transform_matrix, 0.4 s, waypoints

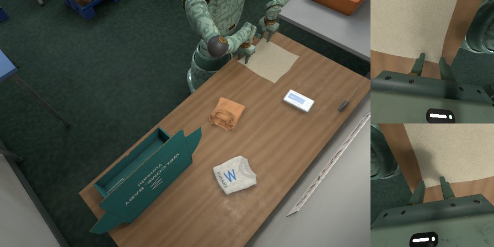R 335 -108 19, 1 0 -100, 100 1 1, 38. L 330 119 20, 0 -1 -100, -100 1 0, 37. Base. Camera 877 -1020 1128, -39 29 -87, 71 70 -9
right matrix: -0.006 1.000 0.008 0.335 1.000 0.006 0.003 -0.108 0.003 0.008 -1.000 0.019; gripper: 0.038
left matrix: -0.011 -1.000 -0.001 0.330 -1.000 0.011 -0.008 0.119 0.008 0.001 -1.000 0.020; gripper: 0.037
base: 0.000 0.000 0.000

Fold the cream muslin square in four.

right matrix: -0.005 1.000 0.008 0.335 1.000 0.005 0.004 -0.109 0.004 0.008 -1.000 0.013
left matrix: -0.011 -1.000 -0.001 0.330 -1.000 0.011 -0.008 0.119 0.008 0.001 -1.000 0.014
